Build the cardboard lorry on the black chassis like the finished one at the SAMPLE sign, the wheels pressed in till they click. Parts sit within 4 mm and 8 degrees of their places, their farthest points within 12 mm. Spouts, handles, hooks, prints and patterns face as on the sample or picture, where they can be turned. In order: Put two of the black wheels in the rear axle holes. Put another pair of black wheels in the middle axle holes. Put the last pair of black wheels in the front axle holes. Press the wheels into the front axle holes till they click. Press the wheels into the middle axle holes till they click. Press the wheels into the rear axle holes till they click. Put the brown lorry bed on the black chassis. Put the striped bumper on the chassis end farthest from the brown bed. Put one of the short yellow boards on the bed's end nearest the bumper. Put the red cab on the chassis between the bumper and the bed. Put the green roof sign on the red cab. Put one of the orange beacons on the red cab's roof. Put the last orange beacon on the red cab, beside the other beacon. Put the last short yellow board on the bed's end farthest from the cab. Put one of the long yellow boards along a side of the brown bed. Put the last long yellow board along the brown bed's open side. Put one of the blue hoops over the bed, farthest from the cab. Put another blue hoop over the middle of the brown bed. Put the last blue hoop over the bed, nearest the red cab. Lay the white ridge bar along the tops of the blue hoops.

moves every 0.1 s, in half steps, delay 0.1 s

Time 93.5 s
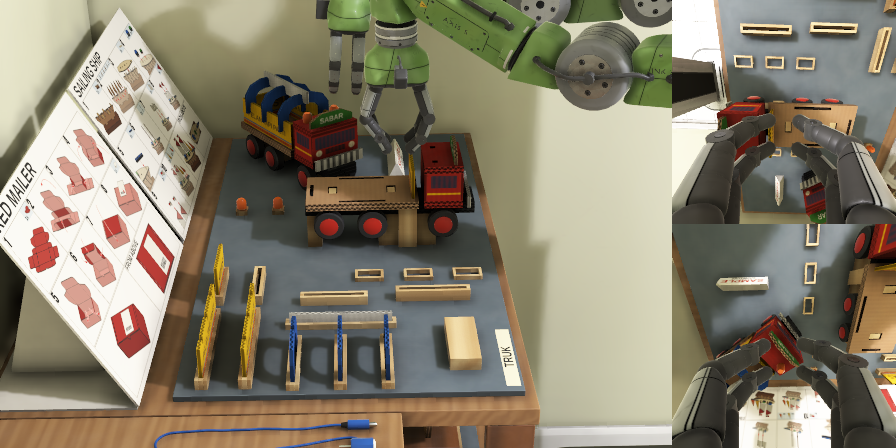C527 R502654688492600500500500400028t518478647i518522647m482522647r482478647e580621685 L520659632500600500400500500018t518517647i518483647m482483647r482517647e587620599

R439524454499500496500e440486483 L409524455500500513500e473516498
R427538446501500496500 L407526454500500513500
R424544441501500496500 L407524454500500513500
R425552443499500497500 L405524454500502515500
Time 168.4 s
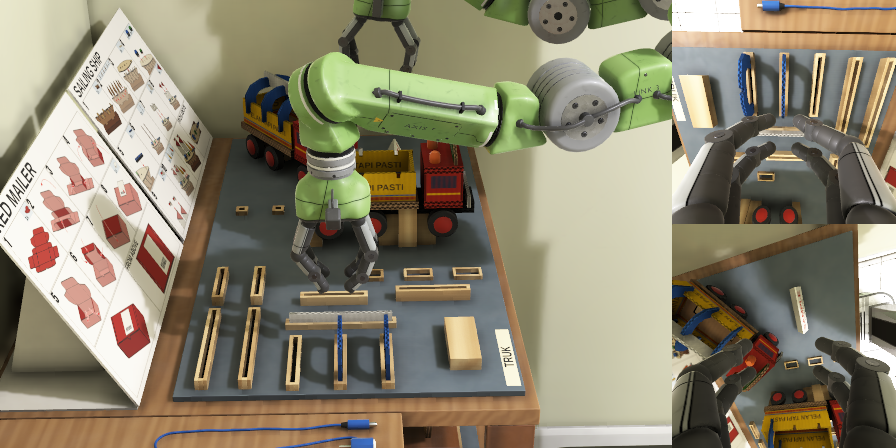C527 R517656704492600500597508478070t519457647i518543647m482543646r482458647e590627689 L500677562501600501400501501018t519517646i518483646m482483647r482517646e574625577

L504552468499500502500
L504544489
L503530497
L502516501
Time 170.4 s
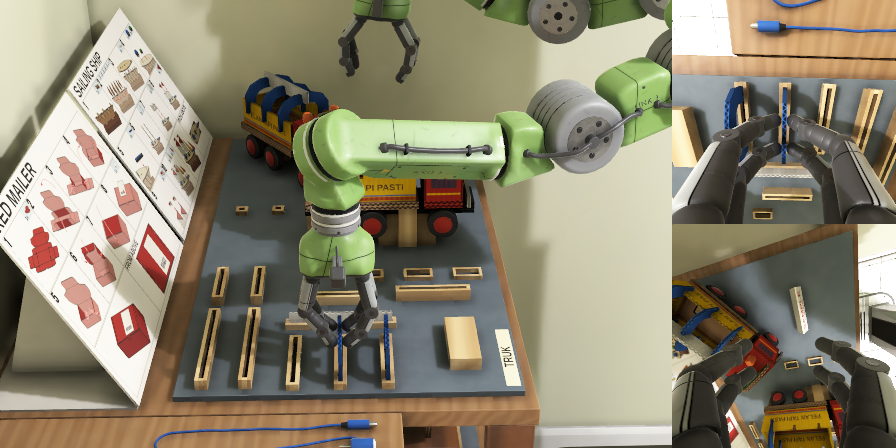C527 R517656704492600500597508478070t519457647i518543647m482543646r482458647e590627689 L500690554500600501400500500003t519509647i518490647m482491647r482510647e574630574

Lt500496498i500505498m500506497r500495498
Lt500490495i500514493m500515492r500487493
Lt500484492i500520488m500523488r500480488
Lt500484492i500521488m500523488r500479488
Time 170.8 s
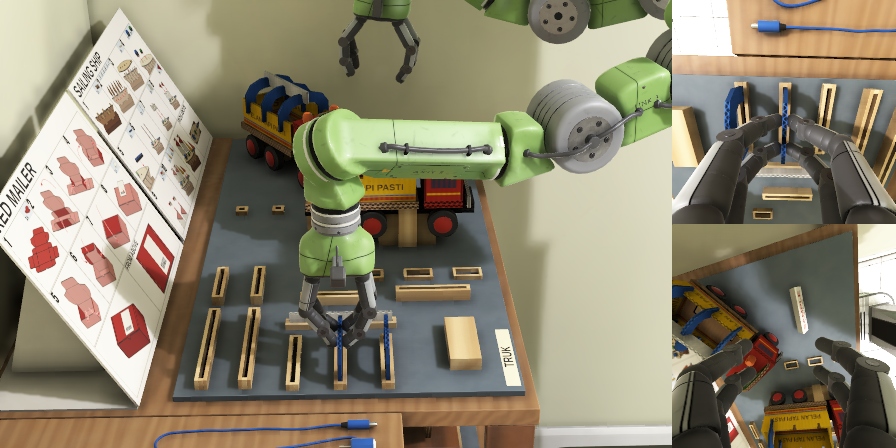C527 R517656704492600500597508478070t519457647i518543647m482543646r482458647e590627689 L500690554500600501400500500000t519508646i518492646m482492646r482508646e574630574

hold
hold
L502484501
L503466503
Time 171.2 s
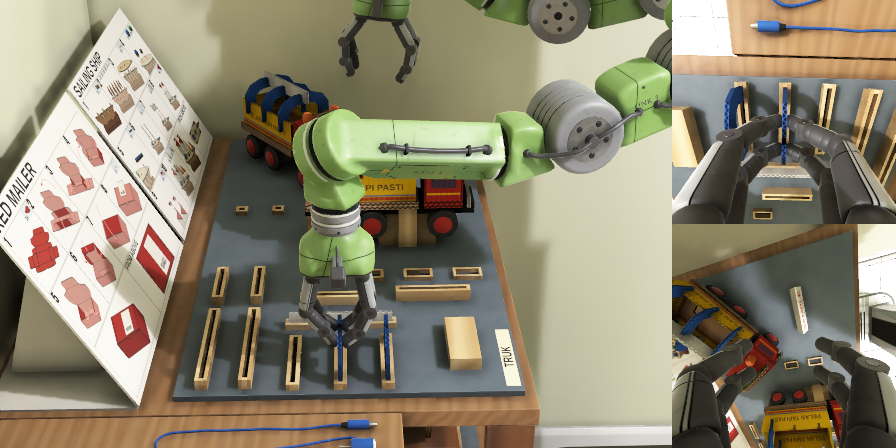C527 R517656704492600500597508478070t519457647i518543647m482543646r482458647e590627689 L500689554500600501400500500000t519508646i518493646m482493646r482508646e574630574

L505448518
L506440540
L508444568
L509452591
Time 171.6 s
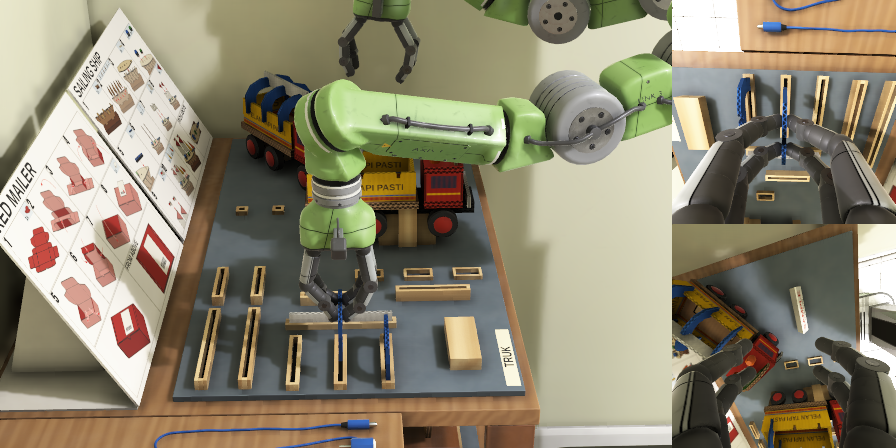C527 R517656704492600500597508478070t519457647i518543647m482543646r482458647e590627689 L501678559500600500400500500000t519508646i518493646m482493646r482508646e576626577

L510456602
L512458604
L512460604
L512460602
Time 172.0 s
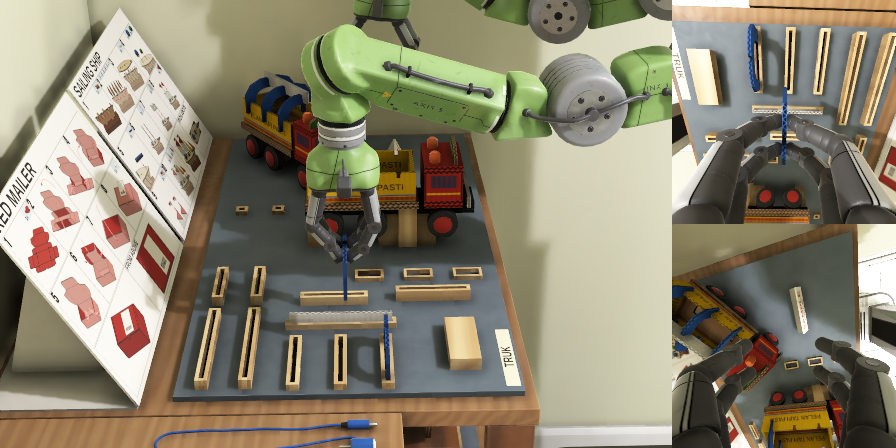C527 R517656705492600500597508478070t519457647i518543647m482543646r482458647e590627689 L503669581500600500400500500000t519508646i518493646m482493646r482508646e578623584

L510458602
L510458602
L510458602
L512460602
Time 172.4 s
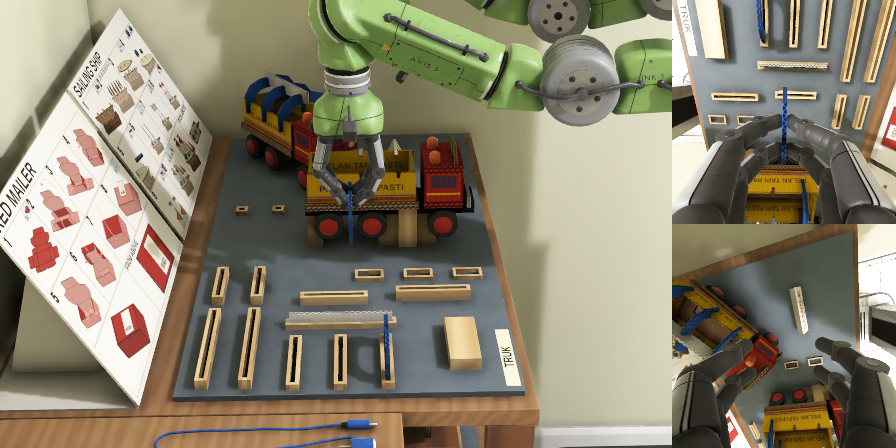C527 R517656705492600500597508478070t519457647i518543647m482543646r482458647e590627689 L505660603500600500400500500000t519508646i518493646m482493646r482508646e578619592

L512458602
Re498502499 L512458602e488464540
L511462600
L509470591
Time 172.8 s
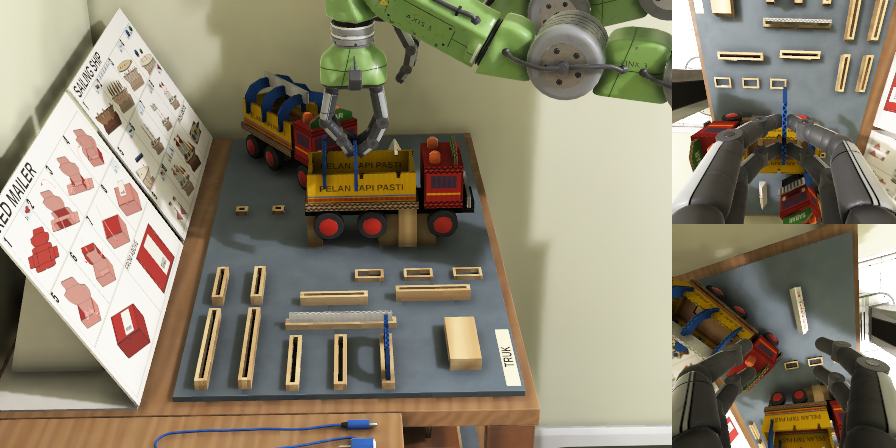C527 R517656705492600500597508478070t519457647i518543647m482543646r482458647e590627689 L507652626500600500400500500000t519508646i518493646m482493646r482508646e575612601

Re497502501 L509496572e490492532
L507522550e495508522
L505534525e499520510
L502532507
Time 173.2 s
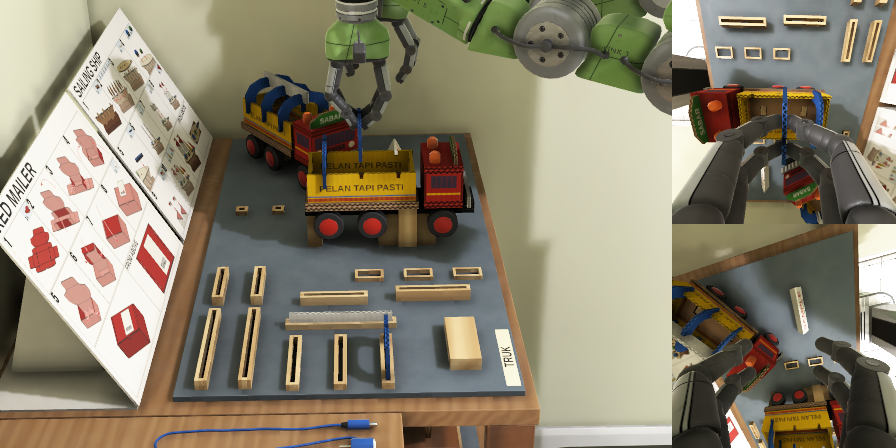C527 R517656705492600500597508478070t519457647i518543647m482543646r482458647e590627689 L509653640501600500400501500000t519508646i518493646m482493646r482508646e574613606

L503520499
hold
hold
hold
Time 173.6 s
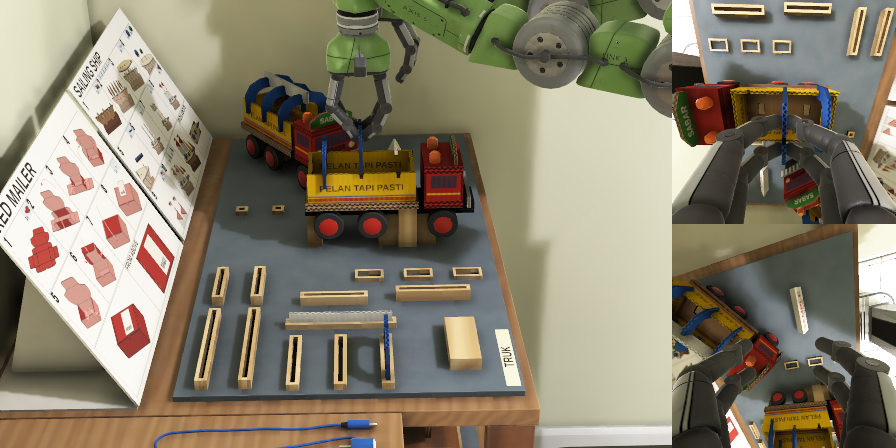C527 R517656705492600500597508478070t519457647i518543647m482543646r482458647e590627689 L509656641500600500400500500000t519508646i518493646m482493646r482508646e574615606

hold
hold
L502498494
hold
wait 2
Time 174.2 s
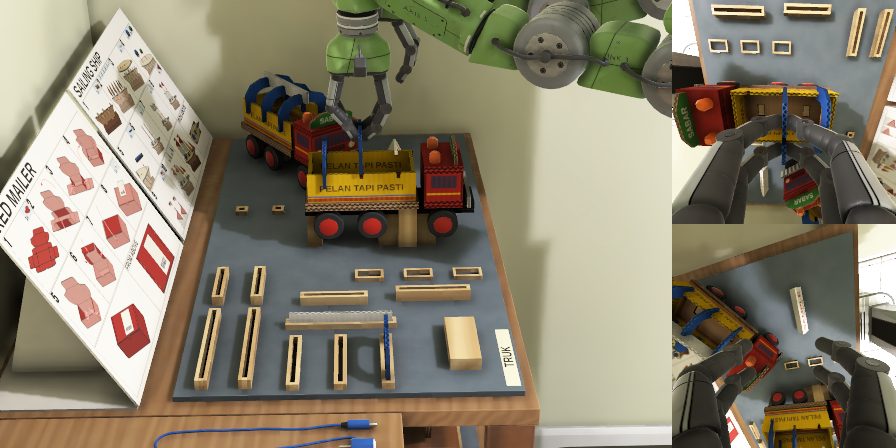C527 R517656705492600500597508478070t519457647i518543647m482543646r482458647e590627689 L509656640500600500400500500000t519508646i518493646m482493646r482508646e574615606

L503502499500502500500
L503506499502502501500
L503506499
L503506497
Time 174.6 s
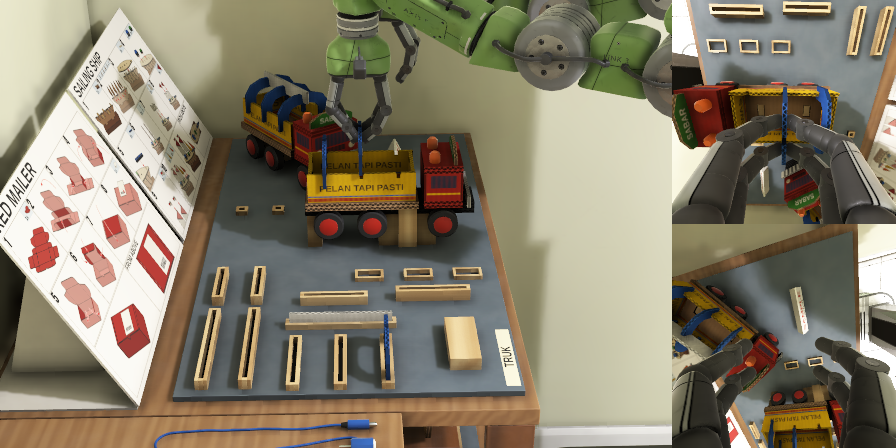C527 R517656705492600500597508478070t519457647i518543647m482543646r482458647e590627689 L509657641500600501400500501000t519508646i518493646m482493646r482508646e575616606

L503506497
L503504499
L503502499
hold
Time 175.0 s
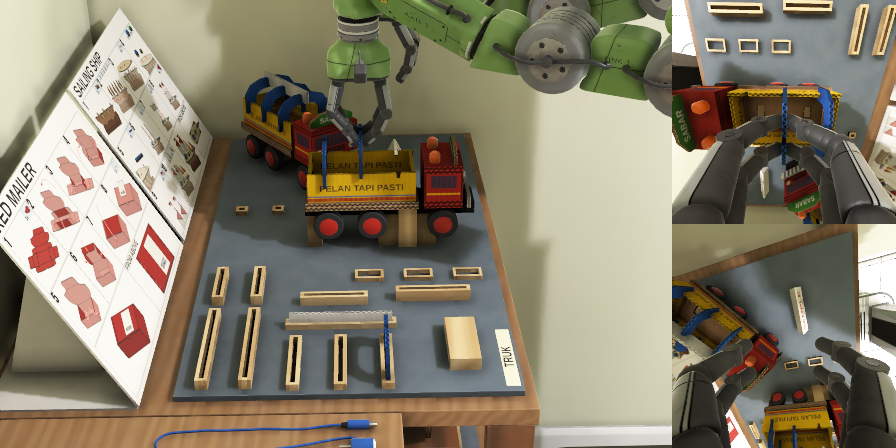C527 R517656705492600500597508478070t519457647i518543647m482543646r482458647e590627689 L509658640500600501400500501000t519508646i518493646m482493646r482508646e575616606

hold
L503506499498500499500
L502510501499500497500
L502514501499500497500
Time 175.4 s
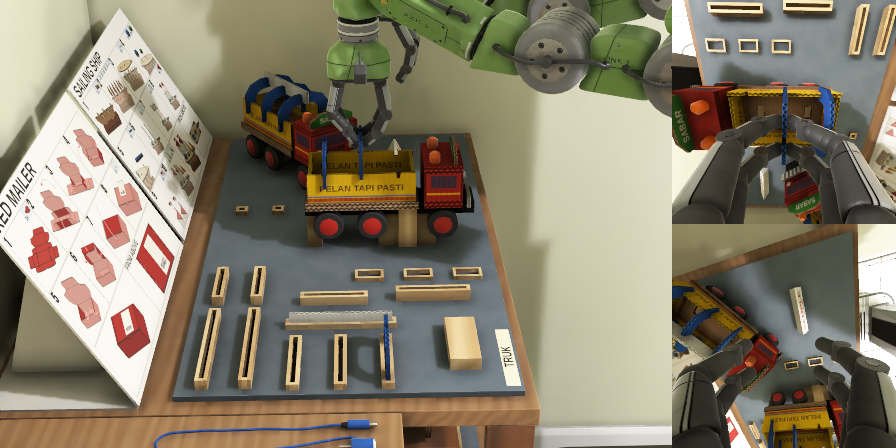C527 R517656705492600500597508478070t519457647i518543647m482543646r482458647e590627689 L509659641501600500400501501000t519508646i518493646m482493646r482508646e574616606

L503518499
L503518499
L503516497
hold
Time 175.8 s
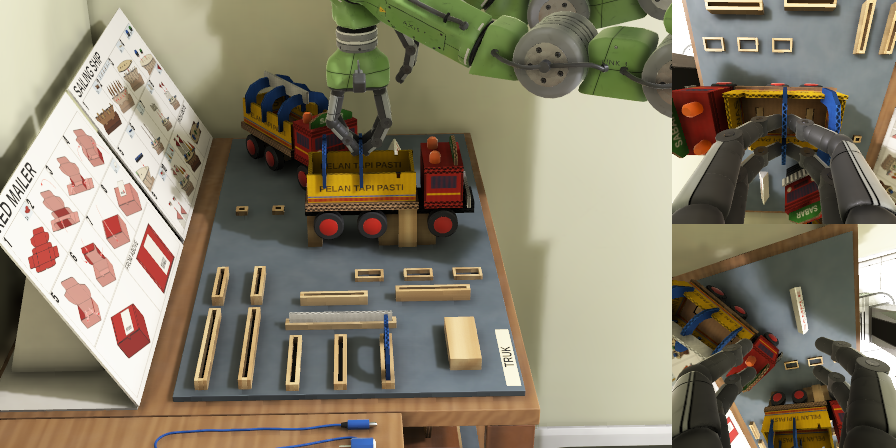C527 R517656705492600500597508478070t519457647i518543647m482543646r482458647e590627689 L509662641501600500400501501000t519508646i518492646m482493646r482508646e574618606

L503506499
hold
hold
L503504497t500488495i500516492m500516493r500484493
Lt500496498i500506498m500506498r500495498
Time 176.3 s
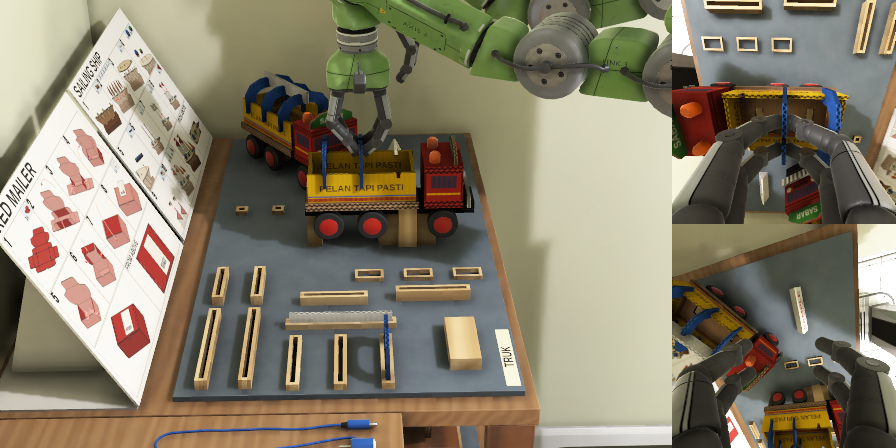C527 R517656705492600500597508478070t519457647i518543647m482543646r482458647e590627689 L509662641501600500400501501000t519508646i518492646m482493646r482508646e574618606

L503502499t500501500i500499500m500499500r500501500
Lt500501500i500499500r500501500
Lt500502500i500498500m500498500r500501500
Lt500502500i500498500m500498500r500502500
Lt500506500i500494500m500494500r500506500
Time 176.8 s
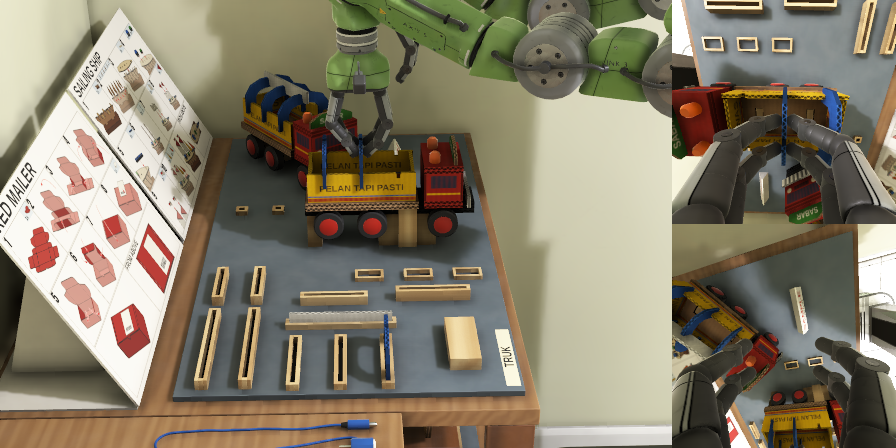C527 R517656705492600500597508478070t519457647i518543647m482543646r482458647e590627689 L509663641502600500400502501005t519511646i518490646m482490646r482510646e574618606

Lt500506500i500494500m500493500r500507500
Lr500505500
Li500497500
L501490496
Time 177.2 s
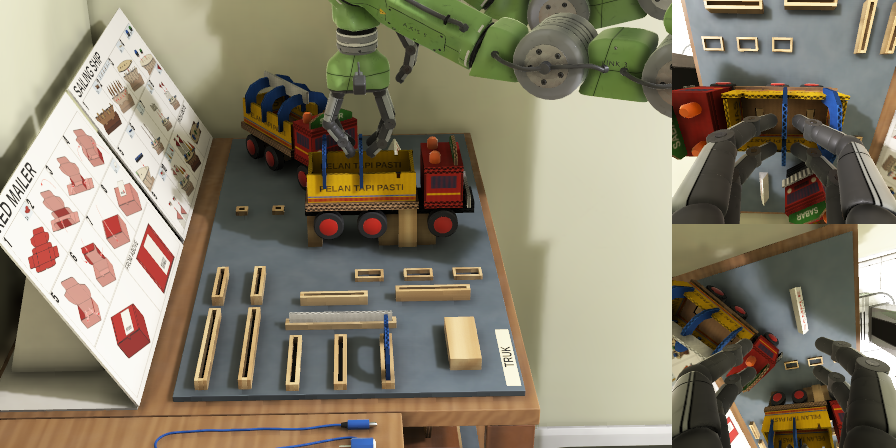C527 R517656705492600500597508478070t519457647i518543647m482543646r482458647e590627689 L509663641502600500400502501017t519516646i518484646m482483646r482516646e575618606

L501478496
L502462492
L503450482
L506460460
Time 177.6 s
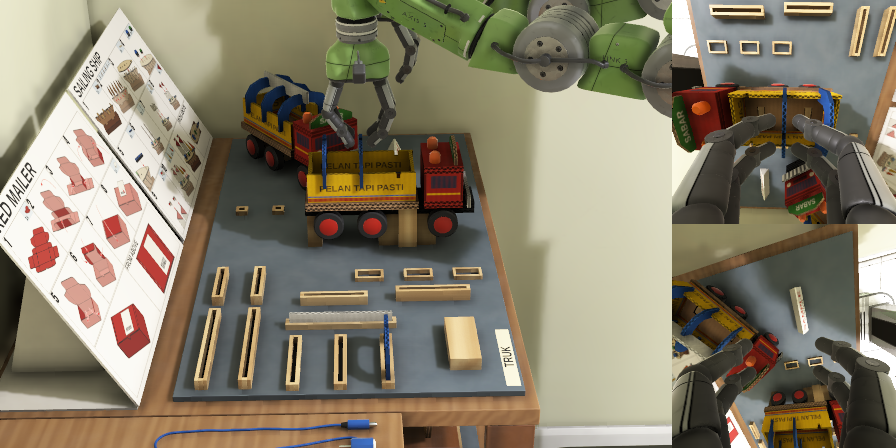C527 R517656705492600500597508478070t519457647i518543647m482543646r482458647e590627689 L509657640501600500400501501017t519516646i518483646m482483646r482517646e574616606

L509484438
L509508417
L508524406
L510532400
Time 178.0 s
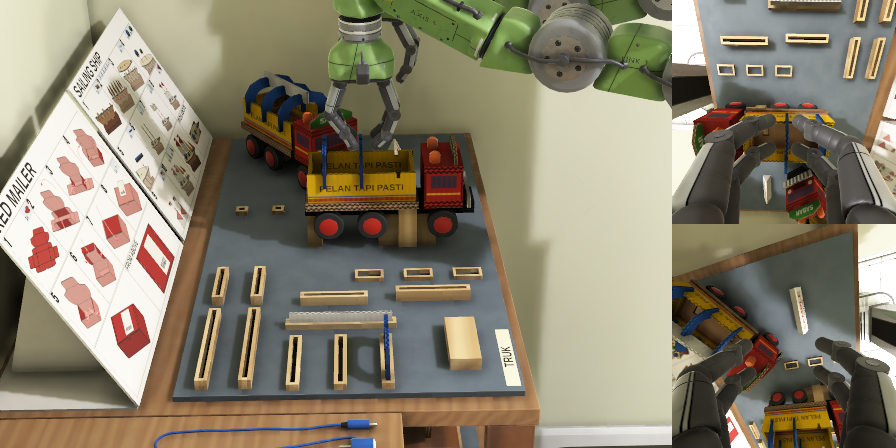C527 R517656705492600500597508478070t519457647i518543647m482543646r482458647e590627689 L510655626501600500400501501018t519516646i518483646m482483646r482517646e578614600

L510532400
L510532400499500502500e523530465
L508532400
L509534402
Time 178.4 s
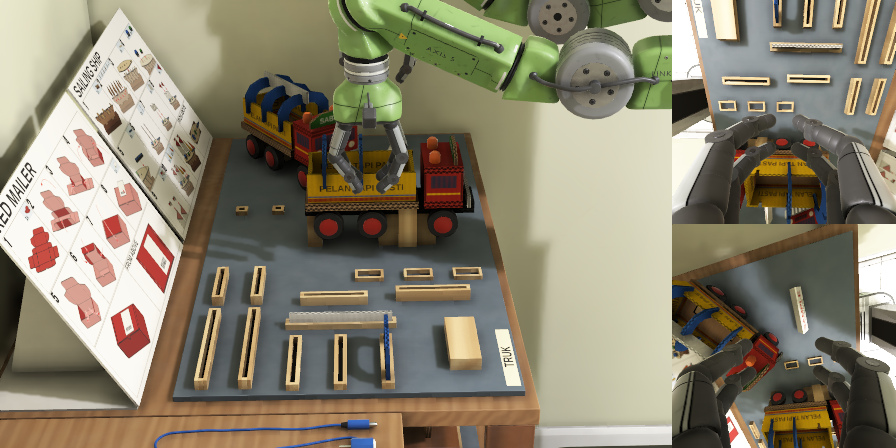C527 R517656705492600500597508478070t519457647i518543647m482543646r482458647e590627689 L512664601500600501400500501018t519516646i518483646m482483646r482517646e585621589

L509532402
L511534403
L510532400
L509532402
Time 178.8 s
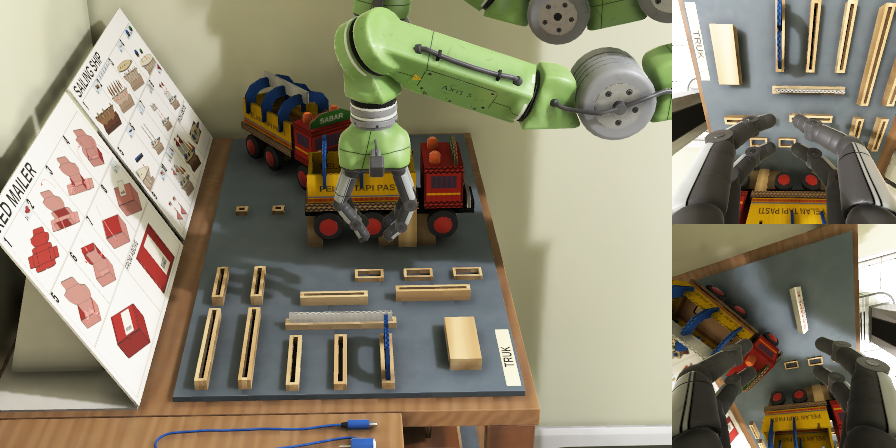C527 R517656705492600500597508478070t519457647i518543647m482543646r482458647e590627689 L513670583501600501400501501018t519516646i518483646m482483646r482517646e588624585

L509532402
L508534406
L509534411
L509542430
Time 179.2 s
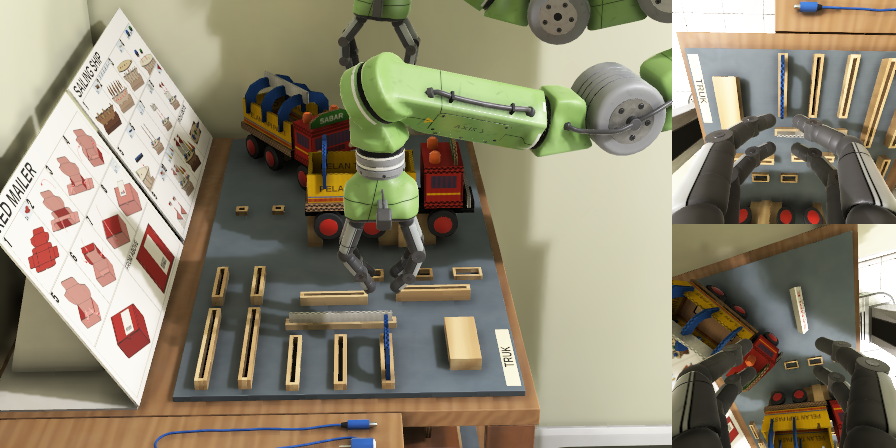C527 R517656704492600500597508478070t519457647i518543647m482543646r482458647e590627689 L515678559501600501400501501018t519516646i518483646m482483646r482517646e588627578

L505552456
L504550480
L502538494
L502520501
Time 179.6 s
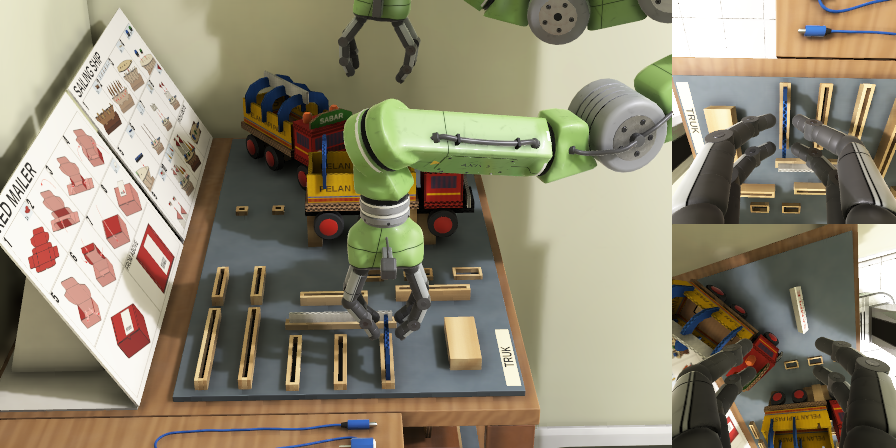C527 R517656704492600500597508478070t519457647i518543647m482543646r482458647e590627689 L515689553501600501400501501018t519516646i518483646m482483646r482517646e588632576

L501506503
hold
hold
hold
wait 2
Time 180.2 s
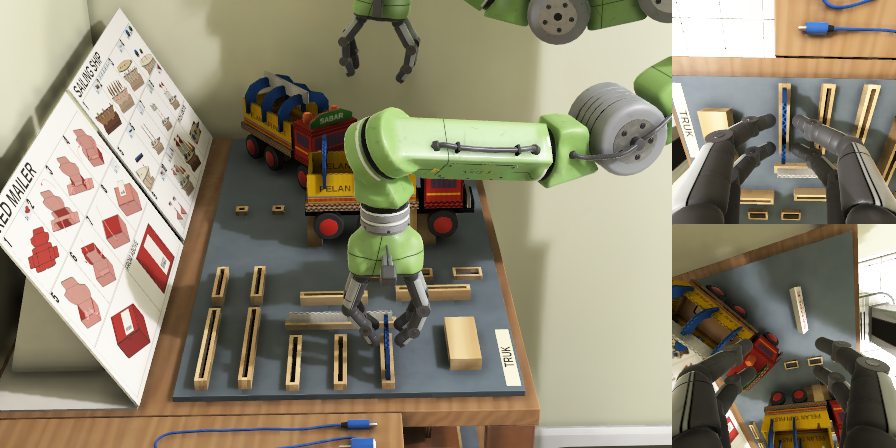C527 R517656704492600500597508478070t519457647i518543647m482543646r482458647e590627689 L515690553501600500400500501018t519516646i518483646m482483646r482517646e588632576

L504500501
hold
L502498501
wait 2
Lt500497500i500503500m500503500r500498500
Lt500496500i500504500m500505500r500496500
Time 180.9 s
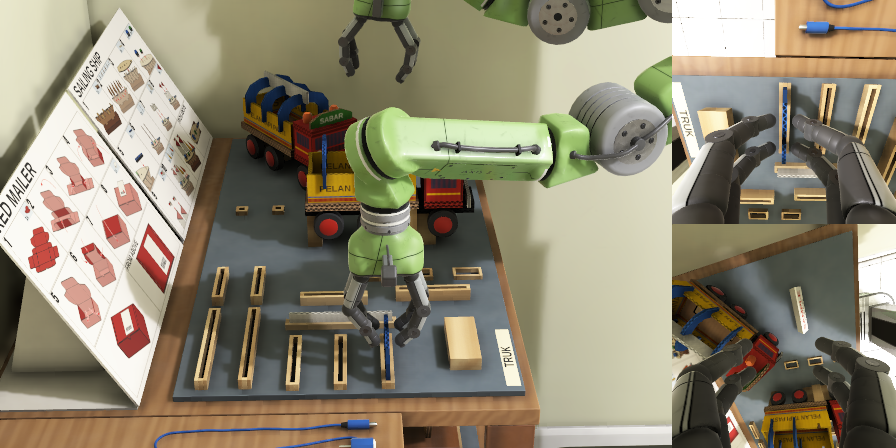C527 R517656704492600500597508478070t519457647i518543647m482543646r482458647e590627689 L515690554501600500400501501017t519516646i518483646m482483646r482517646e588632576

Lt500496500i500504500
Lt500496500i500504500m500505500r500496500
Lt500496500i500504500m500505500r500496500
Lt500496500i500504500m500505500r500496500
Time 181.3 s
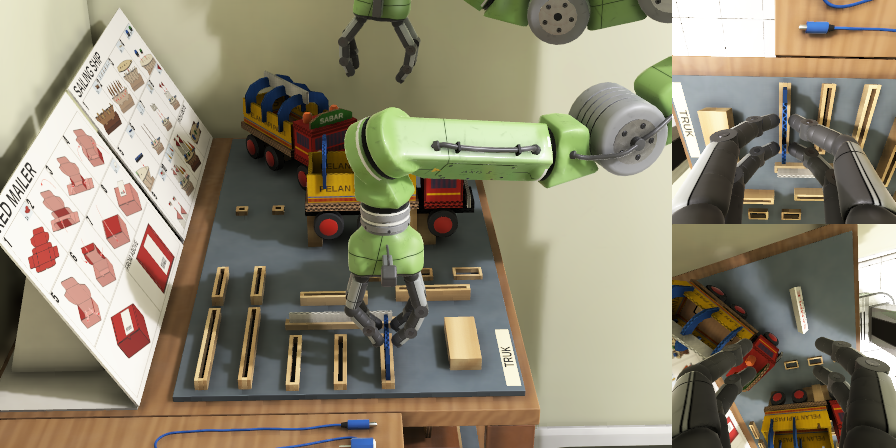C527 R517656704492600500597508478070t519457647i518543647m482543646r482458647e590627689 L515690554501600500400501501006t519510646i518488646m482489647r482512646e588632576

Lt500496500i500505500m500505500r500496500
Lt500501500i500505500m500501500r500496500
Lt500499499i500502499m500503499r500499499
L502500501t500492496i500510495m500511494r500490495
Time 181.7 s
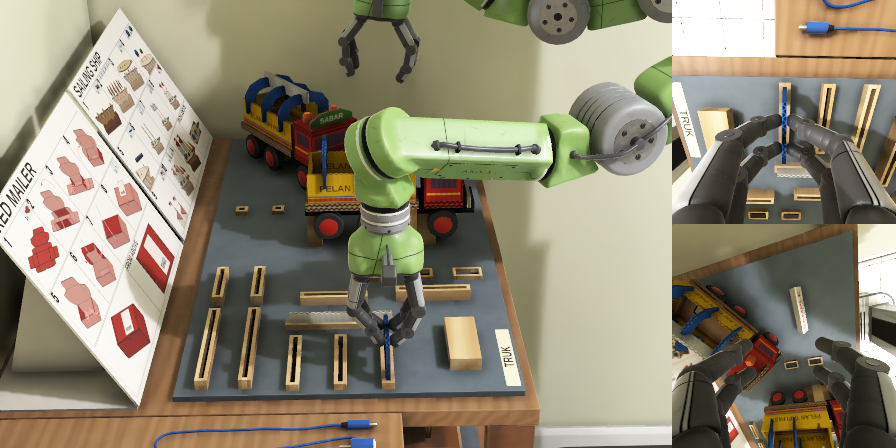C527 R517656704492600500597508478070t519457647i518543647m482543646r482458647e590627689 L515690554500600500400500501003t519510647i518491647m482491647r482510647e588632576

Lt500486493i500517491m500519490r500482491
Lt500484492i500521489m500522488r500478489
hold
hold
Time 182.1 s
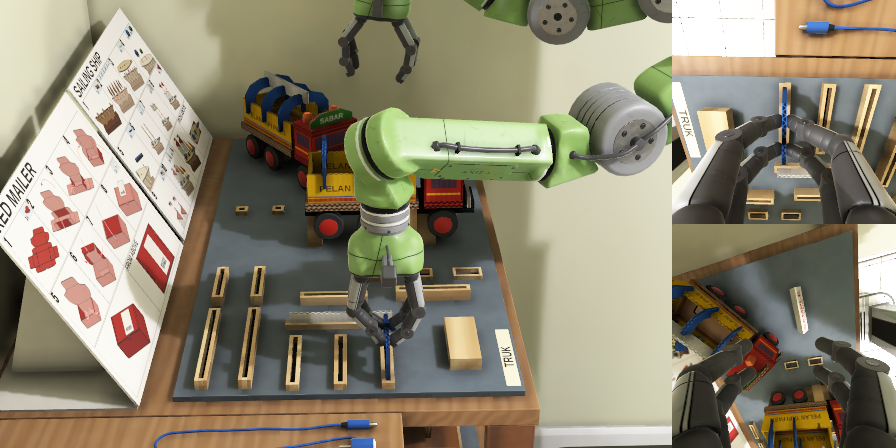C527 R517656704492600500597508478070t519457647i518543647m482543646r482458647e590627689 L515690554501600500400501501000t519507646i518492646m482493646r482508645e588632576

L502486501r500480490
L501470503i500521489
L502446507
L503428516
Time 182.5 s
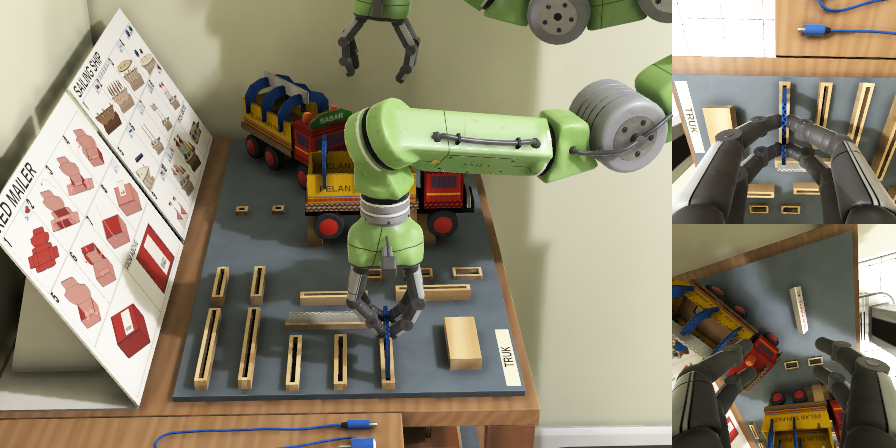C527 R517656704492600500597508478070t519457647i518543647m482543646r482458647e590627689 L515684554500600500400500501000t519507646i518492646m482493646r482508645e588630576

L503424532
L503428551
L505442573
L504456589
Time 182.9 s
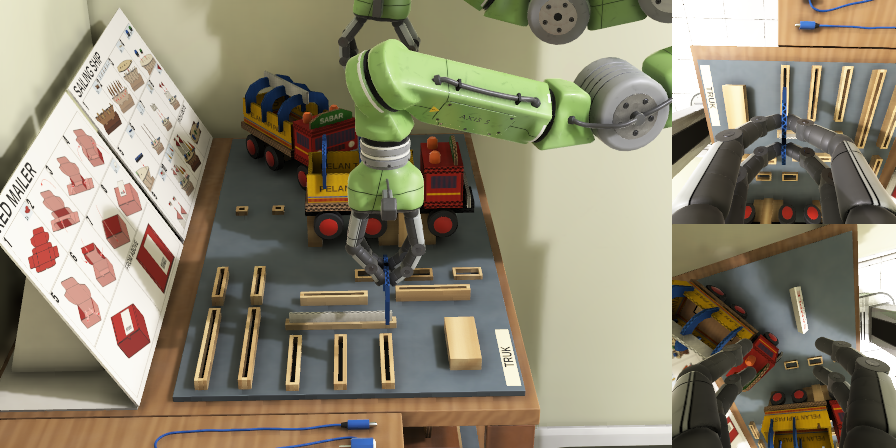C527 R517656704492600500597508478070t519457647i518543647m482543646r482458647e590627689 L515669565500600500400500501000t519507646i518492646m482493646r482508645e589624580

L505468598
L505472600
L504474602502498501500
L504474602
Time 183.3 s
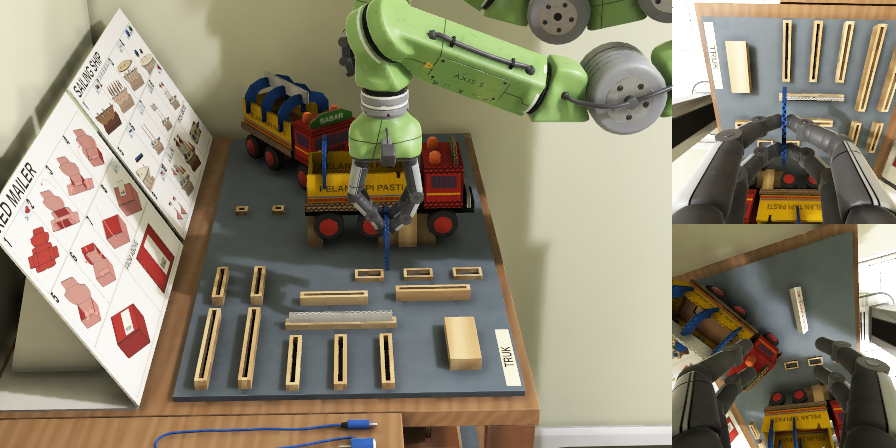C527 R517656705492600500597508478070t519457647i518543647m482543646r482458647e590627689 L516662586500600500400500501000t519507646i518492646m482493646r482508645e590621585

L506476602
L506476600
L505474600
L506474600
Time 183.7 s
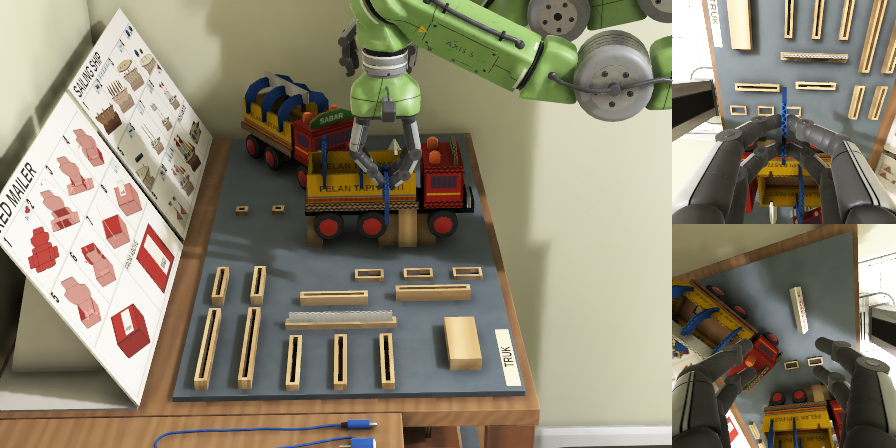C527 R517656705492600500597508478070t519457647i518543647m482543646r482458647e590627689 L517657609500600500400500500000t519507646i518492646m482493646r482508645e588619591

L508474601
L511474600
L517476593
L522480584
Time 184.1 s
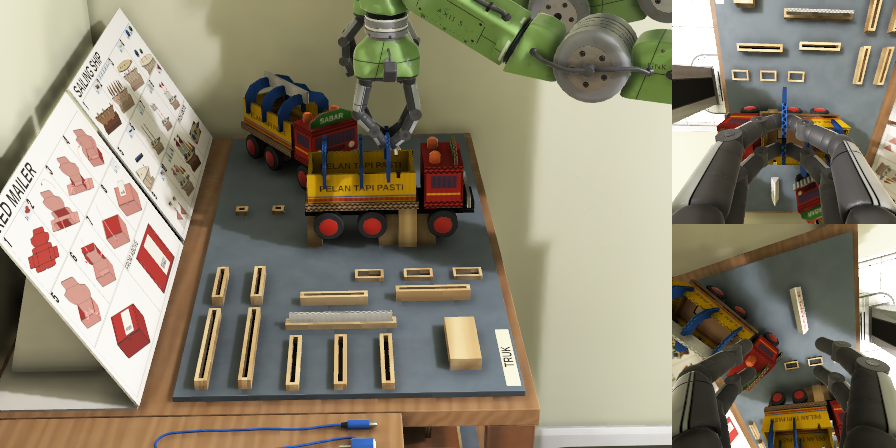C527 R517656705492600500597508478070t519457647i518543647m482543646r482458647e590627689 L519652628500600500400500500000t519507646i518492646m482493646r482508645e585616597

L520496565
L516516543
L511528520
L505526506
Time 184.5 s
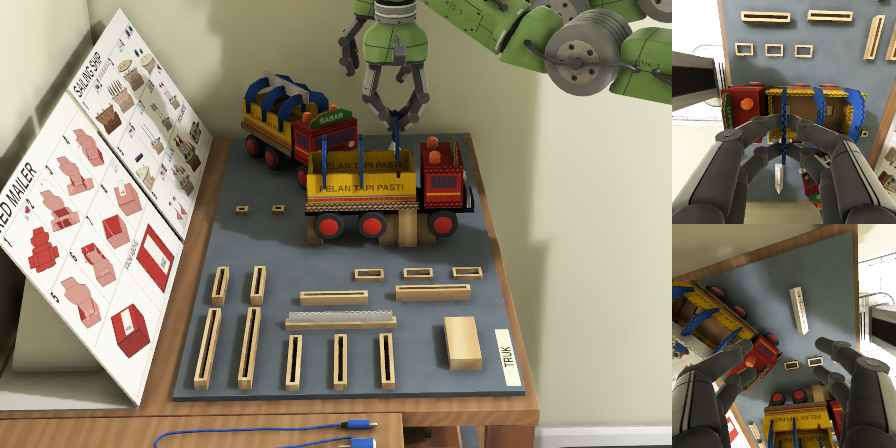C527 R517656705492600500597508478070t519457647i518543647m482543646r482458647e590627689 L522654641500600500400500500000t519507646i518492646m482493646r482508645e585618603

L503516499
hold
hold
hold
hold
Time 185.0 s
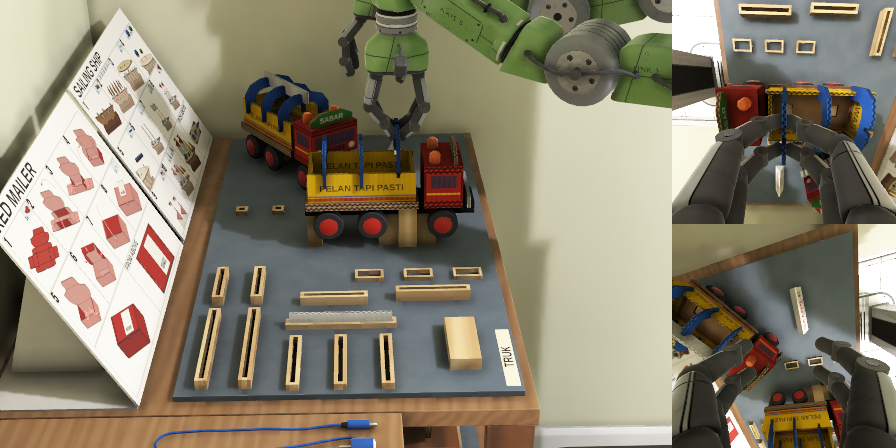C527 R517656705492600500597508478070t519457647i518543647m482543646r482458647e590627689 L522656641500600500400500500000t519507646i518492646m482493646r482508645e585620603

hold
L501500496
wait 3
L503500497501502498500
L503504497
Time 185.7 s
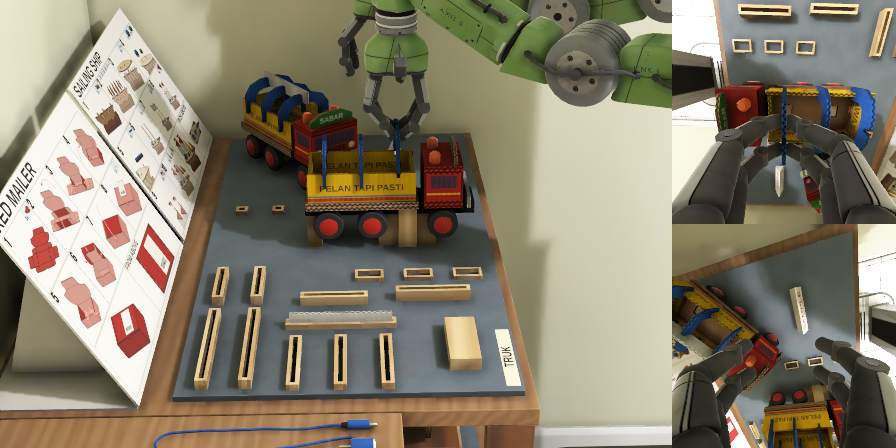C527 R517656705492600500597508478070t519457647i518543647m482543646r482458647e590627689 L522657641500600500400500500000t519507646i518492646m482493646r482508645e585620603

L501506498501502498500
L503506499
L503506499e501496498
L503506499e503494499
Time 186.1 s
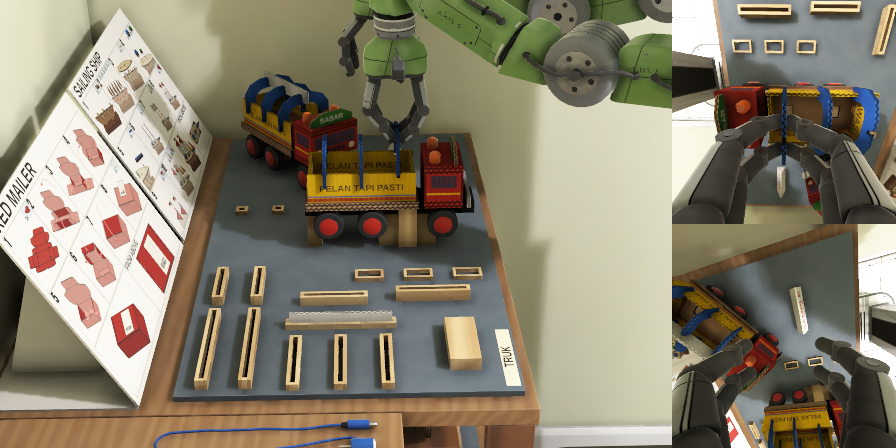C527 R517656705492600500597508478070t519457647i518543647m482543646r482458647e590627689 L522658641502600501400502502000t519507646i518492646m482493646r482508645e585620603

hold
hold
hold
L503506499
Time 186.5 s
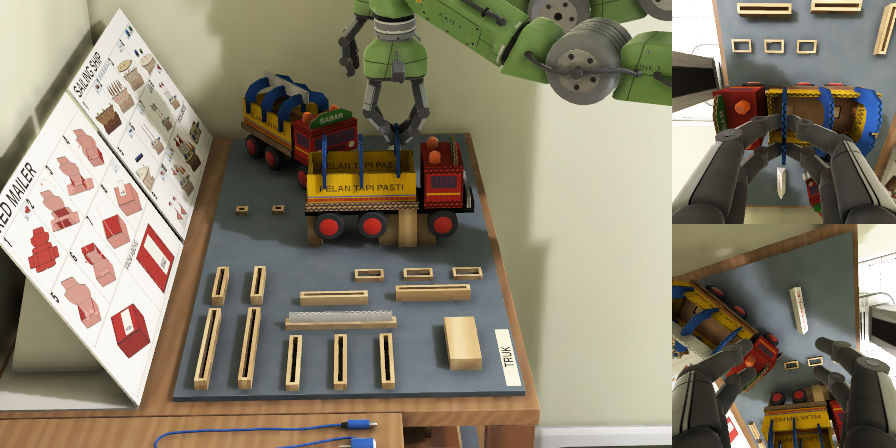C527 R517656705492600500597508478070t519457647i518543647m482543646r482458647e590627689 L522658641502600501400502502000t519507646i518492646m482493646r482508645e585619603

L503512499498500499500
L503514499
L503514499
L503514499
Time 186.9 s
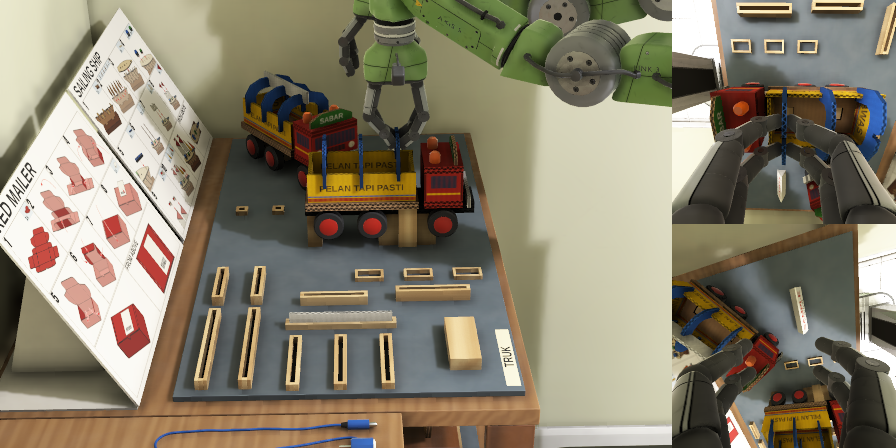C527 R517656705492600500597508478070t519457647i518543647m482543646r482458647e590627689 L522661641502600500400502502000t519508646i518492646m482493646r482508645e585621603

L503514499
hold
L501504498
hold
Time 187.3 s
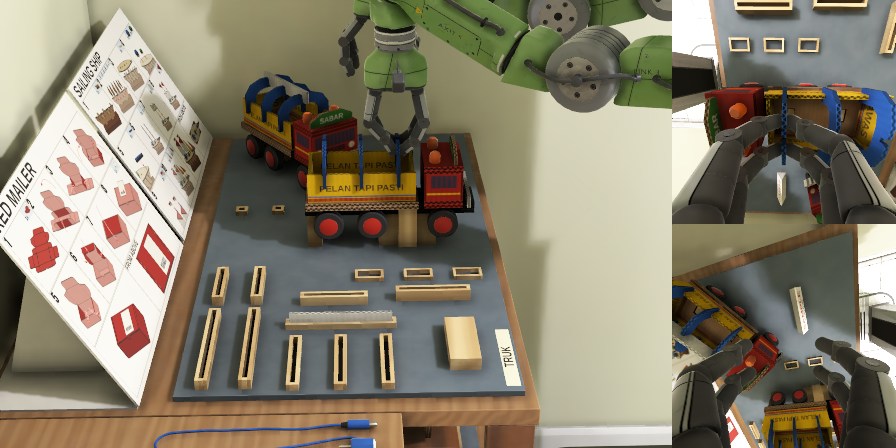C527 R517656705492600500597508478070t519457647i518543647m482543646r482458647e590627689 L522663641502600500400502502000t519507646i518492646m482493646r482508645e585622603

hold
Lt500490496i500517492m500516493r500484493
L503500499t500496499i500506498m500506498r500494498
Lt500501500i500499500m500499500r500501500
Li500499500m500499500r500501500
L503500499t500502499i500498499m500498499r500502499
Lt500502500i500498500m500498500r500502500
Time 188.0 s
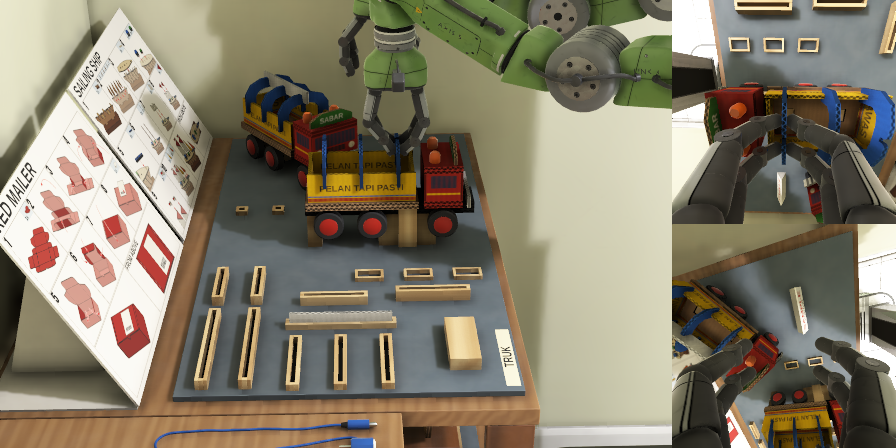C527 R517656705492600500597508478070t519457647i518543647m482543646r482458647e590627689 L522663641502600500400502502004t519510646i518490646m482491646r482510646e585622603

Lt500506500i500494500m500493500r500506500
Lt500506501r500506501
hold
L501494496i500497500
